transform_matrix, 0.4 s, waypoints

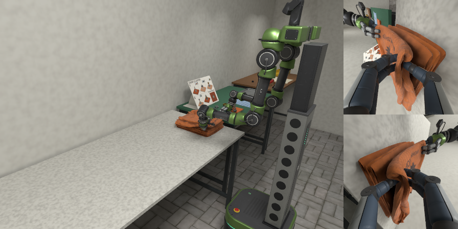R 497 -100 900, 16 87 -46, -1 47 88, 3, tips 0 -9 142, 12 11 145, -12 12 145. L 494 124 900, 22 -86 -45, -2 46 -89, 3, tips 0 10 142, 12 -10 145, -12 -10 145. Base. Camera -377 1723 1670, 57 -74 -36, -79 -62 3
right matrix: -0.987 -0.014 0.161 0.497 0.136 0.466 0.874 -0.100 -0.087 0.885 -0.458 0.900; gripper: 0.003; thumb: 0.000 -0.009 0.142; index: 0.012 0.011 0.145; middle: -0.012 0.012 0.145
left matrix: -0.975 -0.019 0.220 0.494 -0.204 0.462 -0.863 0.124 -0.086 -0.887 -0.454 0.900; gripper: 0.003; thumb: 0.000 0.010 0.142; index: 0.012 -0.010 0.145; middle: -0.012 -0.010 0.145
base: 0.000 0.000 0.000

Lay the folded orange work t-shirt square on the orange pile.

right matrix: -0.975 -0.086 0.206 0.497 0.144 0.463 0.875 -0.103 -0.171 0.882 -0.439 0.908; gripper: 0.000; thumb: 0.000 0.016 0.127; index: 0.012 -0.011 0.134; middle: -0.012 -0.010 0.134
left matrix: -0.963 0.065 0.261 0.493 -0.203 0.460 -0.864 0.127 -0.176 -0.885 -0.430 0.909; gripper: 0.000; thumb: 0.000 -0.015 0.127; index: 0.012 0.012 0.134; middle: -0.012 0.011 0.134
